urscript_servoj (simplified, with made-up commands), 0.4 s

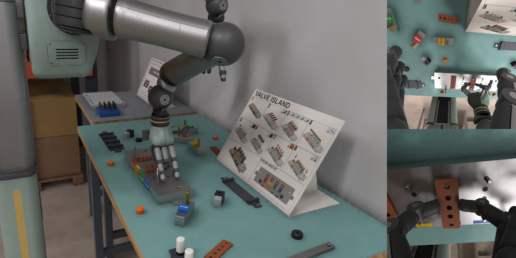R joints 81 35 -119 129 -67 -27 -89, 307 -156 45, 0 0 -100, 0 -100 0, 21, tips 0 -23 130, 23 92 138, 0 16 130, -23 91 138. L joints 123 -1 -122 82 -63 37 -98, 559 -20 319, 0 0 -100, 0 -100 0, 126, tips 0 76 145, 23 -74 147, 0 -74 147, -23 -74 147. Torso joints 871. Base. Camera -54 -1141 534, 41 85 -32, 90 -42 4
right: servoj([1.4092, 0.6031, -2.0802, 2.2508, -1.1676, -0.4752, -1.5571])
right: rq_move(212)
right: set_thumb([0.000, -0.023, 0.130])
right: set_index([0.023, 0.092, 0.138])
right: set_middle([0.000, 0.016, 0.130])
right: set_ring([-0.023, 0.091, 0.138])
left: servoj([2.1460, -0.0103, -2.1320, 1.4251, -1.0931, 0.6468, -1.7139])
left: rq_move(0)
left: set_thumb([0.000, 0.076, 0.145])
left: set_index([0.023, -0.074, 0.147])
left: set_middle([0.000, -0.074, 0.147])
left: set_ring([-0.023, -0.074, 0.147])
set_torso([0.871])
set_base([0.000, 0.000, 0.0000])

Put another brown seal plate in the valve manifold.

right: servoj([1.3816, 0.6003, -2.0900, 2.2186, -1.1428, -0.4956, -1.5896])
right: rq_move(242)
right: set_thumb([0.000, -0.021, 0.129])
right: set_index([0.023, 0.092, 0.137])
right: set_middle([0.000, 0.011, 0.128])
right: set_ring([-0.023, 0.096, 0.134])
left: servoj([2.1456, -0.0110, -2.1326, 1.4237, -1.0930, 0.6474, -1.7147])
set_base([0.000, 0.000, -0.0002])
